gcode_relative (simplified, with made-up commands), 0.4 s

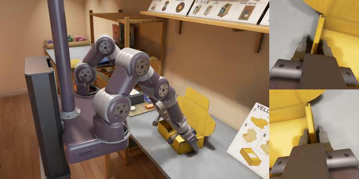R 538 -105 26, 54 -4 -84, -3 -100 4, 28. L 546 119 25, 52 15 -84, 6 -99 -14, 39. Base. Camera -145 -802 756, 39 83 -40, 91 -42 2

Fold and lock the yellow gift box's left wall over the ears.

T1 G91 G1 X-1.3 Y2.5 Z16.7 A1.1 B0.0 C-1.3 S39.1
T2 G91 G1 X-2.9 Y-2.4 Z19.5 A-4.7 B0.2 C-3.3 S39.5
M100 (base) 0.0 -0.2 0.0
